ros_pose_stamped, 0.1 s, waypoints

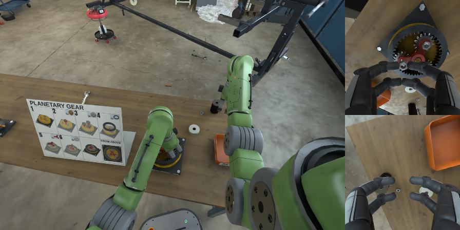R 550 -396 131, 0 0 -100, -82 57 0, 27, tips 19 -21 131, 18 21 131, -18 22 131, -18 -21 130. L 398 -80 107, 6 -14 -99, 91 42 0, 13, tips 19 16 131, 18 -13 130, -18 -8 128, -18 6 128. Base. Head -13 53. Camera 106 -19 749, 59 -14 -80, -23 -97 0
right_pose: {position: {x: 0.5499, y: -0.3960, z: 0.1306}, orientation: {x: 0.464, y: -0.886, z: -0.001, w: 0.001}}
right_gripper: {position: 0.0267}
right_thumb: {thumb_x: 0.0185, thumb_y: -0.0212, thumb_z: 0.1306}
right_index: {index_x: 0.0184, index_y: 0.0215, index_z: 0.1306}
right_middle: {middle_x: -0.0184, middle_y: 0.0215, middle_z: 0.1307}
right_ring: {ring_x: -0.0184, ring_y: -0.0213, ring_z: 0.1305}
left_pose: {position: {x: 0.3980, y: -0.0796, z: 0.1072}, orientation: {x: 0.538, y: 0.839, z: -0.043, w: 0.065}}
left_gripper: {position: 0.0127}
left_thumb: {thumb_x: 0.0190, thumb_y: 0.0156, thumb_z: 0.1308}
left_index: {index_x: 0.0184, index_y: -0.0131, index_z: 0.1303}
left_middle: {middle_x: -0.0184, middle_y: -0.0080, middle_z: 0.1279}
left_ring: {ring_x: -0.0184, ring_y: 0.0059, ring_z: 0.1276}
base: {forward: 0.0000, left: 0.0000, turn_left: 0.000}
head: {pan: -0.230, tilt: 0.920}

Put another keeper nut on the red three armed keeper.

right_pose: {position: {x: 0.5498, y: -0.3965, z: 0.1305}, orientation: {x: 0.464, y: -0.886, z: -0.001, w: 0.001}}
right_gripper: {position: 0.0269}
right_thumb: {thumb_x: 0.0185, thumb_y: -0.0213, thumb_z: 0.1306}
right_index: {index_x: 0.0184, index_y: 0.0217, index_z: 0.1307}
right_middle: {middle_x: -0.0184, middle_y: 0.0217, middle_z: 0.1307}
right_ring: {ring_x: -0.0184, ring_y: -0.0216, ring_z: 0.1302}
left_pose: {position: {x: 0.3935, y: -0.0864, z: 0.1068}, orientation: {x: 0.657, y: 0.750, z: -0.052, w: 0.057}}
left_gripper: {position: 0.0000}
left_thumb: {thumb_x: 0.0189, thumb_y: 0.0108, thumb_z: 0.1282}
left_index: {index_x: 0.0174, index_y: -0.0051, index_z: 0.1262}
left_middle: {middle_x: -0.0184, middle_y: -0.0074, middle_z: 0.1271}
left_ring: {ring_x: -0.0184, ring_y: 0.0051, ring_z: 0.1268}
base: {forward: -0.0001, left: -0.0001, turn_left: 0.000}
head: {pan: -0.219, tilt: 0.919}
